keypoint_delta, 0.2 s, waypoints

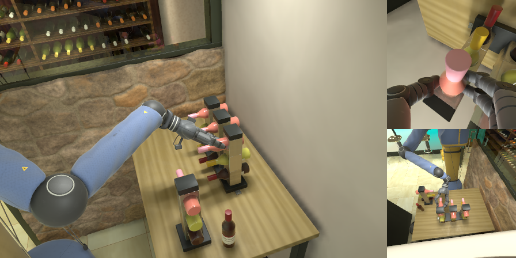R 36 763 878, 84 55 -6, -27 50 82, 40, tips 0 -31 176, 15 31 178, -15 32 178. Base. Camera 1010, -5 61 79, 100 8 0

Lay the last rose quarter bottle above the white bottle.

R499500500497507512505493487t500510497i500492498m500491497 B500500500
